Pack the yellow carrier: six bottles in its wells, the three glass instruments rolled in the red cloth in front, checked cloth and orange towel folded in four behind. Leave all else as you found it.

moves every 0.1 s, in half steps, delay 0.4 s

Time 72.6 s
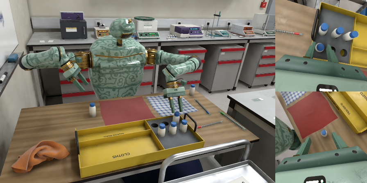C526 R437620497557582499497500400071e346600533 L560638475518582445405500469037e598598560

L551496569500506500500
L551498569500506500500
L551500569500506500500
L554500571500506500500
L554498571502508501500
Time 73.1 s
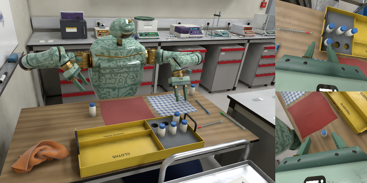C526 R437620497557582499497500400071e346600533 L569629489516582444404500473040e605594573

L552498571502508501500
L551498569500506500500
L551498569500506500500
L548500572500508500500
L543502576500508500500
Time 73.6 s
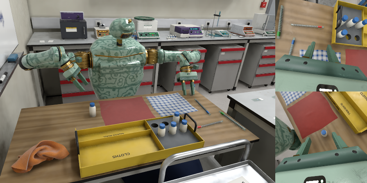C526 R437620497558582499497500400071e346600533 L583629507512582444402500480040e610598599

L537504577500506500503
L529506579502506499500e468520585
L524508583502506499500e461528587
L518510584500506500500
L518510586500506500500
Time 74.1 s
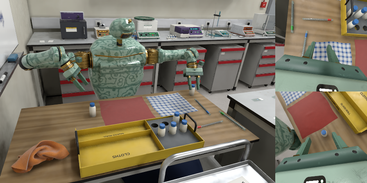C526 R437620497557582499497500400071e346600533 L595629526508581443401500486041e607602625

L518508584500508500500
L518510584502508499504
L518510584502506499500e438520564
L518510584501506502500
L515508573501506502500
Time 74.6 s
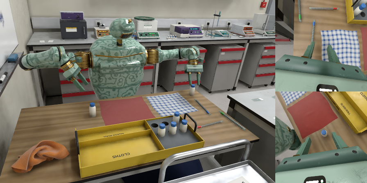C526 R437620497557582499497500400071e346600533 L602632548505581442400500492043e596607648

L512506561502504499500
L509504543502504499500
L506504530
L504502515
hold
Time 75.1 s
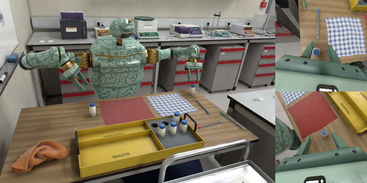C526 R437620497557582499497500400071e346599533 L606634569501581442400500498047e579611664

hold
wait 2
L499510498
L500522494500500500497e501512498
L504532491
L506536490499500498497
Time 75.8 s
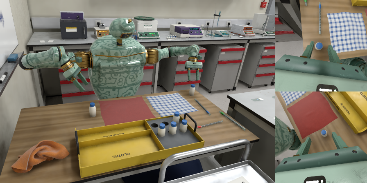C526 R437620497557582499497500400071e346599533 L607635574500582443400500499047e574611667

L502534493
L499528498
L500520500
L500514500
hold
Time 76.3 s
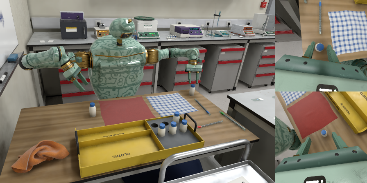C526 R437620497557582499497500400071e346599533 L608641572500582442400500499041e575613667

hold
hold
L501500502500500500497
hold
L500500500500500500497
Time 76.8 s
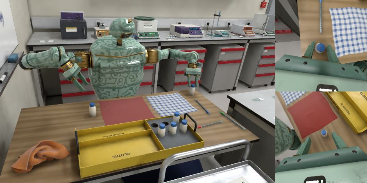C526 R437620497557582499497500400071e346599533 L608646572501582442400500499041e574614667

hold
L500498500500502500497
hold
L500500500500500500497
L500500500
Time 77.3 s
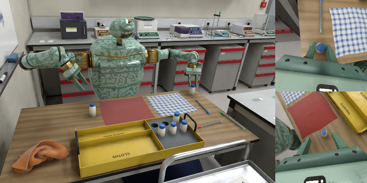C526 R437620497557582499497500400071e346599533 L608646572501582442400500499035e574614667

L500498500500500500497
hold
L501500502500500500497
hold
L498500501500500500497
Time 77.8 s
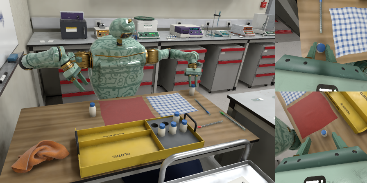C526 R437620497557582499497500400071e346599533 L608646572500582442400500500027e574614667

L498498501500500500497
L500498500500500500497
L500500500500500500497
L500500500500500500497
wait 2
L501476498500500500497e509500494
L502452491e518494489
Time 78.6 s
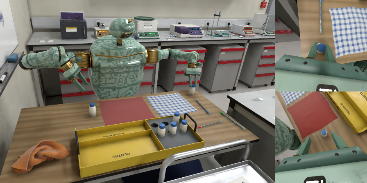C526 R437620497557582499497500400071e346599533 L608646572500582443400500500026e574614667

L499434480501498502500e532484479
L495430466e542480472
L485446444500496500500e552484462
L474468426500492500500e558484452
L468484415500492500500e561482441
L467492414500492500500e561486432
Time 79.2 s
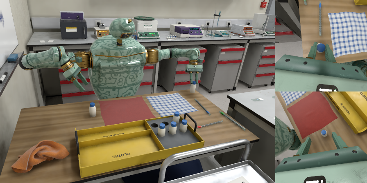C526 R437620497557582498497500400071e346600533 L608638570500582443400500499026e578612665

L467492414500492500500
L466490416498492501497
L464492416498492499500
L462492417499492498500
L455494421500492500500
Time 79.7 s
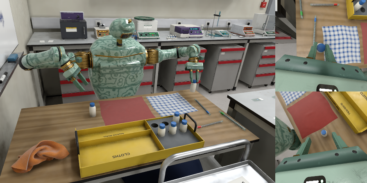C526 R437620497557582499497500400071e346600533 L602630551504583444400500493026e593608651

L446494427498492501500
L437496434498492501500
L432498439500492500500
L429498442500492500500
L428498444500492500500e504476396
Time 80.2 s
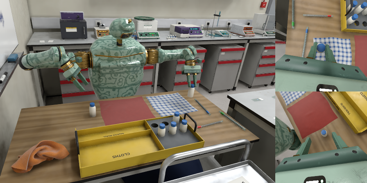C526 R437620497557582498497500400071e346600533 L591628529508583444401500486026e606602627

L428498446500492500500e495478394
L428498446500492500500e486480392
L426500447498494501497e479484396
L428500446498494501500e469480398
L428498444500492500500
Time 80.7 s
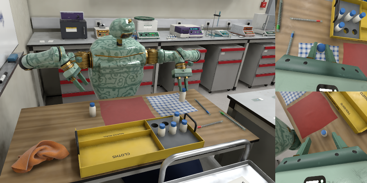C526 R437620497557582498497500400071e346600533 L574627512512582445402500478026e610597599

L429498442500492500500
L440502435500494500500
L456506427
L475506430498498501500
L488506439
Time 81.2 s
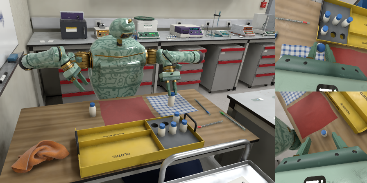C526 R437620497557582498497500400071e346600533 L555627498516582446404500471026e604592571

L497504455
L498504469
L500500485
hold
hold
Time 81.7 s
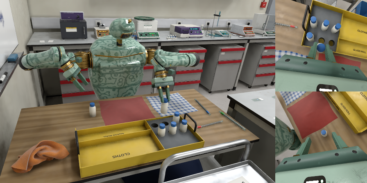C526 R437620497557582499497500400071e346600533 L544629480518582446405500468026e593591553

hold
L504504491
L508512481
L509518473500502500500
L511522472
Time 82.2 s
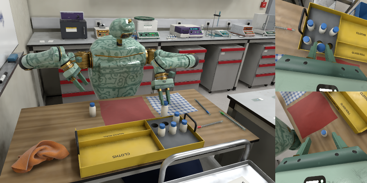C526 R437620497557582499497500400071e346600533 L544629476518582446405500468026e591592551

L509524479
L504524491499500498500
L499520498
L500514500
hold
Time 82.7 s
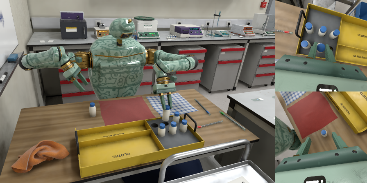C526 R437620497557582499497500400071e346600533 L546633470518582446405500469026e590594549

L501502502
hold
hold
hold
L500502500
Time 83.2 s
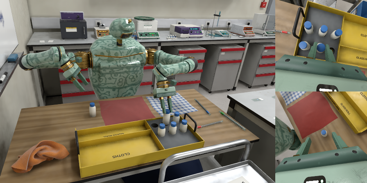C526 R437620497557582499497500400071e346600533 L546638469518582446405500469026e590597548

L500508500
L500510500
L499510502
L501512502
L500510500
L501510502
L501510502
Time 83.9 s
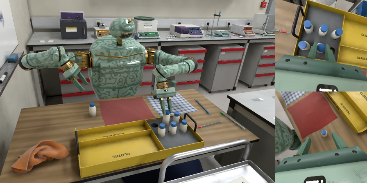C526 R437620497557582498497500400071e346600533 L546639469518582446405500469026e590598548

L501510502
L500510500
L500510500
L500510500
L501510502
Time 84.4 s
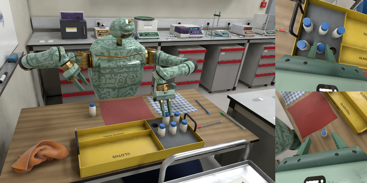C526 R437620497557582499497500400071e346600533 L546642469518582446405500469026e590600549

L501510502
L500500500
hold
hold
hold
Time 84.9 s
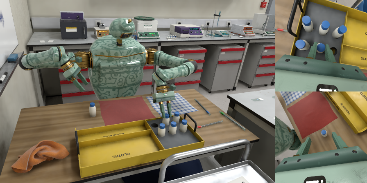C526 R437620497557582498497500400071e346600533 L546644469518582445405500469026e590601549

hold
hold
L501500502500500500511
hold
hold
hold
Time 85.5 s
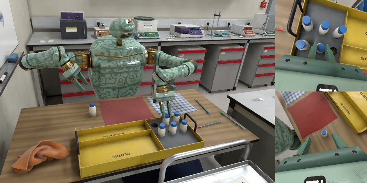C526 R437620497557582499497500400071e346600533 L546644469518582446405500469026e590601548

hold
L500498500
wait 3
R501500502500500500497 L497476503
R502504501 L495452505498500501503
R502506499 L498432509501502502500
R504508499 L505430511502506501500
R506508500 L519448509506516500500
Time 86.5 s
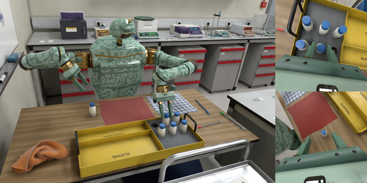C526 R437620497557582499497500400070e346600533 L546644469518582446405500469037e590601548

R506508500500500500497 L531472508510526499500
R504508501 L539490506512532499500
R504508499 L541494508512532499500
R504508499 L543496507513532501500
R504508499500500500497 L543496507511532501500
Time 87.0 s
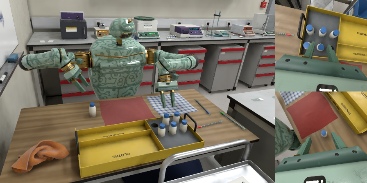C526 R438622497557582499497500400065e346600532 L548630471513584447403501477040e591593551

R504508501 L544498509510532499500
R504508501 L544496509512532499500
R504508501 L542494510512532499500
R504508499500500500497 L542496510512532499500
R504508499 L544496509512532499500
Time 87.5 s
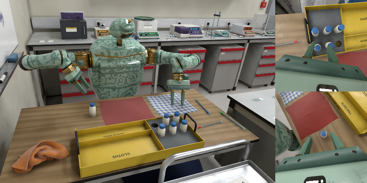C526 R439625497557582499497501400062e346600532 L559628473499589455400502507040e597594558

R504508499 L544496509512530499500
R504508501 L544500509512530497500
R504508501498500501497 L544506509511532495500
R504508499 L543508507510532491500
R504508499 L543510507508532490497
